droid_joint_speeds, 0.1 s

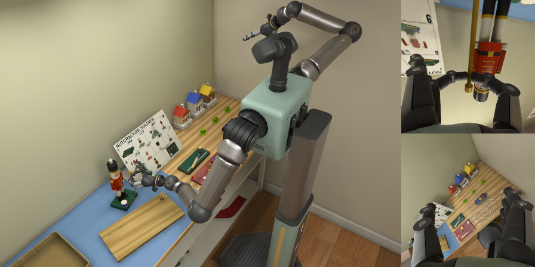R joints 48 124 -10 129 -72 20 -101, 401 -482 629, 63 -11 -77, -58 -73 -36, 126, tips 0 -75 145, 23 74 147, 0 74 147, -23 74 147. L joints 8 37 -50 85 54 -18 -51, 631 363 165, 95 28 -10, -29 96 1, 3, tips 0 14 128, 23 -88 141, 0 -7 130, -23 -82 143. Torso joints 934. Base. Camera -367 1024 1366, 48 -60 -64, -80 -60 -4

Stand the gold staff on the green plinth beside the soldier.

[0.02, 0.00, -0.01, 0.01, 0.00, 0.01, 0.00, 0.00, 0.000, 0.000, 0.000, 0.000, 0.000, 0.000, 0.000, 0.000, 0.000, 0.000, 0.000, 0.000, 0.06, -0.01, 0.04, -0.12, -0.14, 0.01, 0.11, 1.00, 0.000, 0.000, 0.000, 0.000, 0.000, 0.000, 0.000, 0.000, 0.000, 0.000, 0.000, 0.000, 0.000, 0.000, 0.000, 0.00]
